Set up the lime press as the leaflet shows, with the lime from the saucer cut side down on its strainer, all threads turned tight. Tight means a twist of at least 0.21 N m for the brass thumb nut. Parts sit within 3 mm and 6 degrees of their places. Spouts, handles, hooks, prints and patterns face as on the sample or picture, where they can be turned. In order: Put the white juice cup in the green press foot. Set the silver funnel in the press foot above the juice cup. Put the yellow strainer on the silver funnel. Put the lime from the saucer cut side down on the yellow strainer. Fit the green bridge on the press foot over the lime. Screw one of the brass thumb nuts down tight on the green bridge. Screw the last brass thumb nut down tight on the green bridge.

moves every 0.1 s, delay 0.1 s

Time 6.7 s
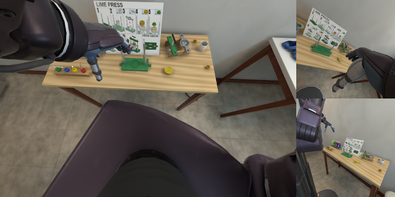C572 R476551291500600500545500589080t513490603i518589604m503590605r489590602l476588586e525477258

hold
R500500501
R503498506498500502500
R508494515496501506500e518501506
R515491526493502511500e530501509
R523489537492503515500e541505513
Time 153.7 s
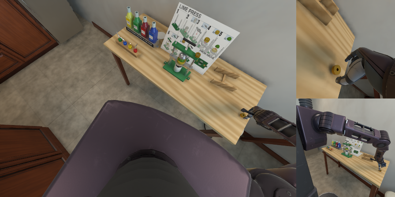C572 R660658276515598485572500569035t512506605i513572606m506537562r492533556l483532550e612565229

hold
R497500499t500504500i499497500
R496501499
R497504499t500504500i500497500
R498508500t500504500i500497500
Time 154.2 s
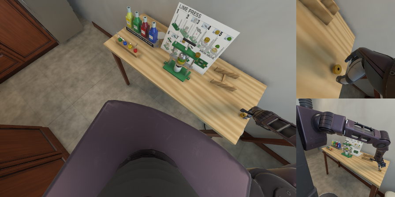C572 R659659276515598485572500569030t512510605i512569606m506537562r492533556l483532550e612566229

R499511500t500504500i500496500
R499512500t500504500i500495500
R499509500t500511498i501488498r500500499l500500499
R499506500t500501500i500498500l500501500
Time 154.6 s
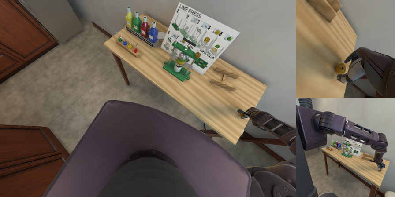C572 R659664276515598484572500569021t513515604i513563605m506537562r492533556l483533550e610570231

Rt500499500
Rl500500501
Ri500502500
hold
Rt500505500i500494500
hold
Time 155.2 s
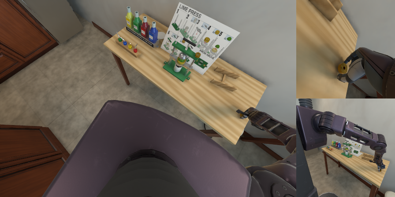C572 R659665276515598485572500569023t512515604i512564606m506537562r492533555l482533550e610571231

Rt500505500i500494500
Rt500504500i500493500
Rt500504500i500493500
R498500500t500502500i500496499
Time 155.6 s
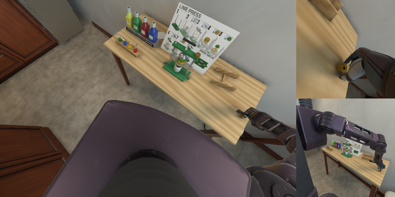C572 R659665276515598485572500569015t513519605i512557606m506537562r492533555l482533550e610571231

Rt500507498i501493497m500500499r499501499l500500499
Rt501512497i502489496m500500497r500500497l500500498
R499499500t501513497i502488497l501500498
R499495500500501500500i502488497m500500497r500500498l501500498
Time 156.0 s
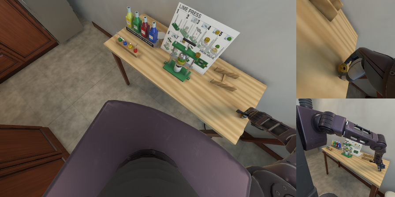C572 R659665276515598485572500569013t512520604i513556605m506537560r492534553l482533549e610571231

R497491501m500500497r500500498l501500498
R491486506500500500500r500500498l500500498
R484482513500498500500m500500497r500500498l500500498
R476479520500494500500
